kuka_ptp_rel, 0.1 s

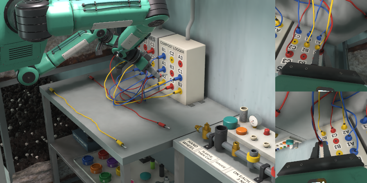R joints 89 12 -127 96 -142 72 -56, 649 -60 1025, 68 -19 -71, 27 96 0, 14. L joints 14 6 -13 108 -13 -80 28, 650 246 1051, 68 21 -70, -29 96 1, 13. Torso joints 856. Base. Camera -374 -1595 1800, 47 78 -42, 85 -53 -3

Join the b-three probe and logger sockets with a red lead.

R: PTP_REL {A1 -0.12, A2 -0.29, A3 -0.16, A4 -0.99, A5 -0.81, A6 -2.38, A7 -1.62}
R: GRIP(0.0)
L: PTP_REL {A1 0.68, A2 0.21, A3 -0.52, A4 -0.18, A5 1.62, A6 0.19, A7 -1.56}
L: GRIP(0.1)
